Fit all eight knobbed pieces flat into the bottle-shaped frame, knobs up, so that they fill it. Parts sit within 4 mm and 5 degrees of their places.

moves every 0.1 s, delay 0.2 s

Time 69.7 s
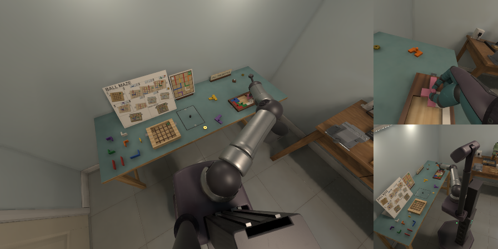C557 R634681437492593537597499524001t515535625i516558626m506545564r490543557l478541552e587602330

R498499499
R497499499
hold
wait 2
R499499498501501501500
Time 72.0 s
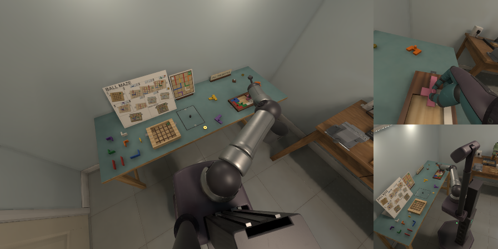C557 R634684436492592538598500520002t515535625i516558626m506545564r490543557l478541552e587603331

hold
hold
R499500498500499500500
R499500497500498500500
R500500497
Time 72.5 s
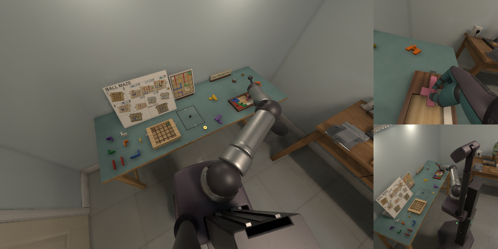C557 R634685436493592538598500520001t516535625i516558626m506545564r490543557l478541552e587603330

R500500497500498500500
hold
R500499498500500500500
hold
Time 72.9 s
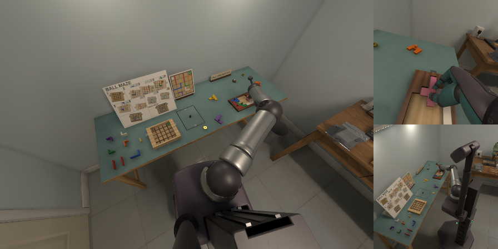C557 R634685435492592537597500522001t516535625i516558626m506545564r490543557l478541552e588603330

hold
hold
hold
R501497504493501496500
R502497508487501494500
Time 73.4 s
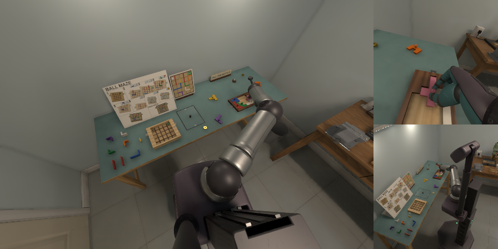C557 R634685435491592537598500522002t516535625i516558626m506545564r490543557l478541552e588603330

R501498508488500495500
R500500503493500498500
R500500499
R500500499t501507498i501494498
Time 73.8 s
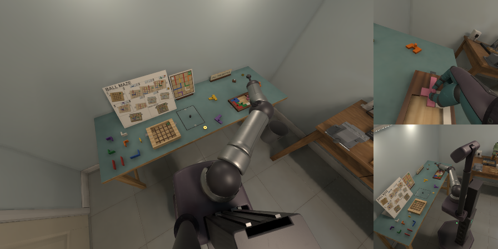C557 R634685437496596527598498522001t516535625i516559626m506545564r490543557l478541552e582609334

R500501499t500502499i500498499
Rt500499500i500501500
Rt500497500i499504500
R499499499t500496500i499505500
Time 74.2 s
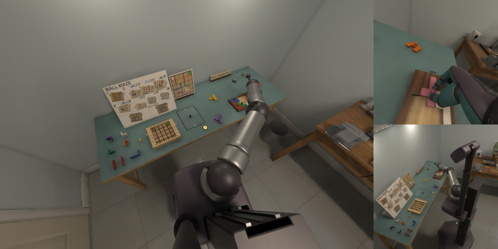C557 R635685437496597525598498522002t516534625i516558626m506545564r490543557l478541552e581611336

Rt500494499i499506500m500500502r500500503l501498502
Rt500497499m500497505r500500504l501498503
Ri500501499m500499504r500499503l500499502
Rr500499502l500500502
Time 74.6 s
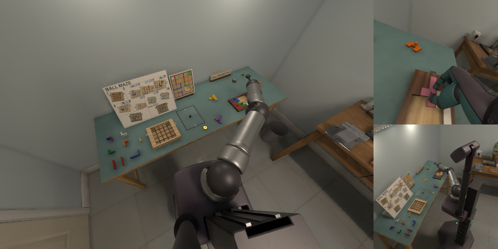C557 R635686437497597525598498522009t516530625i515563626m506545565r490542558l478540553e581611336

Rt499501500m500500502r500498505
Rm500500502r500498504l500500502
Rm500500502
Rm500500502r500500502l500500502
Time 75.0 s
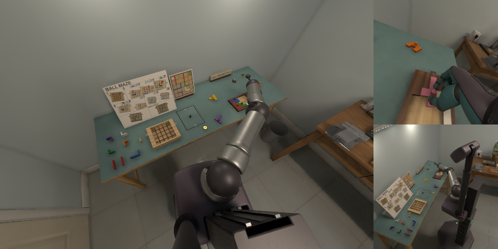C557 R635686437497597525598498522010t515529624i515564625m506543569r490541562l479539556e581611336

Rm500500502
R499497499t500498500i500502500m500500502l500500502
R499486499m500500502l501500501
R496473498500501500500m500500502
R481463495501503500500
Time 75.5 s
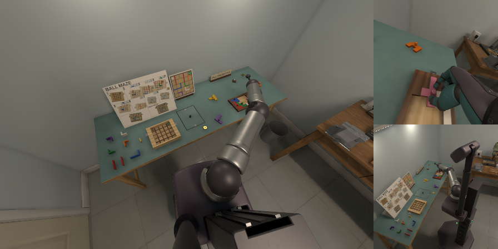C557 R635685437497597525598498522011t515528624i515566625m507543572r490540566l478539559e581611336

R463461490501506500500
R444470485501509500500
R433481482501511501500
R426492481502513501500
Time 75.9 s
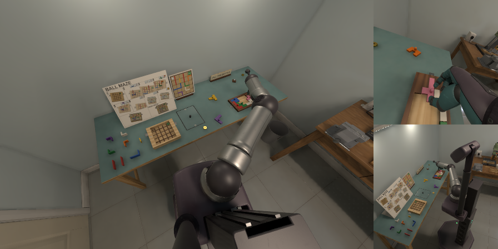C557 R627674436498596527598498517012t515527624i515567625m507543574r490540566l479539559e582599333

R423497481502514501500
R423499480502515501500
R422499481502515501500
R423500481502515501500
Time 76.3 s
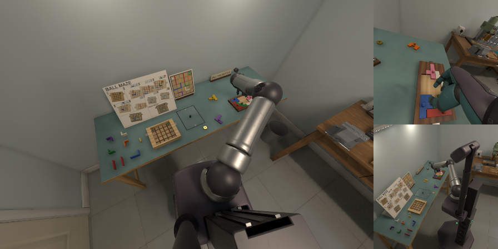C557 R602671430501596529600498502012t515527624i515567625m507543574r490540566l479539559e575582333

R423500481502515501500
R423500481502514501500
R425500482502513501500
R431501484502511500500
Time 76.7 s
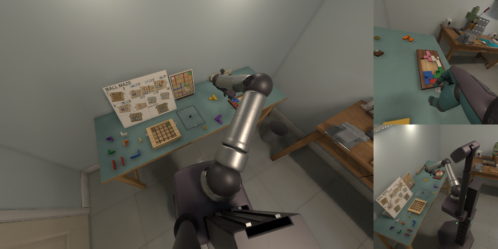C557 R580670424505595531599499486012t515527624i515567625m507543574r490540566l479539559e564575336

R440502486501508500500
R452503488501506500500
R465503491
R479502494
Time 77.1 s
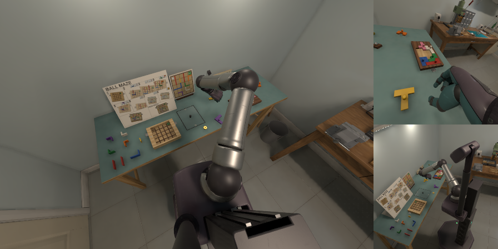C557 R553671418510594533596500472012t515527624i515567625m507543574r490540566l479539559e553574340

R491501497500501501500
hold
hold
R501499499500500500500
